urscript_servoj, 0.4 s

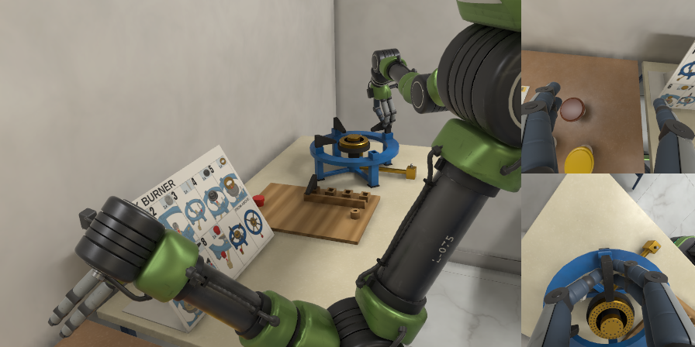R joints 55 51 49 -1 -63 165, 478 -823 166, -17 -7 -98, -72 69 8, 8, tips 0 -14 145, 12 12 147, -12 11 147. L joints 35 20 114 62 -111 75, 591 398 287, 67 0 -74, 0 -100 0, 126, tips 0 75 145, 12 -74 147, -12 -74 147. Torso joints 688. Base. Camera 75 784 719, 46 -79 -41, -88 -47 -8
servoj([0.9539, 0.8881, 0.8531, -0.0098, -1.1000, 2.8854]) # right
rq_move(238) # right
set_thumb([0.000, -0.014, 0.145]) # right
set_index([0.012, 0.012, 0.147]) # right
set_middle([-0.012, 0.011, 0.147]) # right
servoj([0.6089, 0.3520, 1.9939, 1.0742, -1.9375, 1.3177]) # left
rq_move(0) # left
set_thumb([0.000, 0.075, 0.145]) # left
set_index([0.012, -0.074, 0.147]) # left
set_middle([-0.012, -0.074, 0.147]) # left
set_torso([0.688])
set_base([0.000, 0.000, 0.0000])

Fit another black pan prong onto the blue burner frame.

servoj([0.9533, 0.8829, 0.8295, -0.0099, -1.0700, 2.8867]) # right
rq_move(255) # right
set_thumb([0.000, 0.004, 0.137]) # right
set_index([0.012, -0.002, 0.141]) # right
set_middle([-0.012, -0.004, 0.140]) # right
set_base([0.000, 0.000, 0.0001])
